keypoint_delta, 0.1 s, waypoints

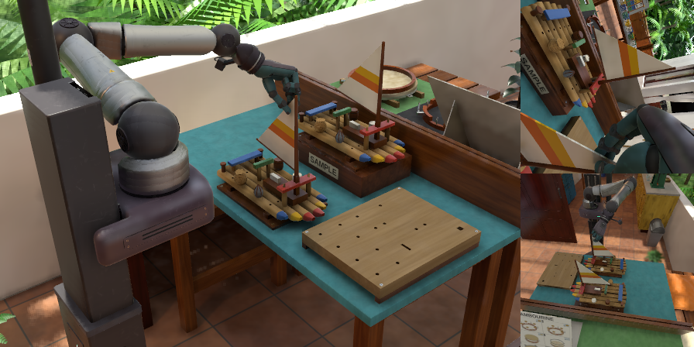R 57 679 1483, 36 84 -40, 77 -4 63, 0, tips 15 37 124, 23 50 125, 8 50 125, -10 43 56, -22 42 51. Base. Camera 986, -1 50 86, 100 3 0

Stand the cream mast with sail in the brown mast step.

R500502500500499499500499499t500499500i500502500m500502500r500500500l500500500 B500500500
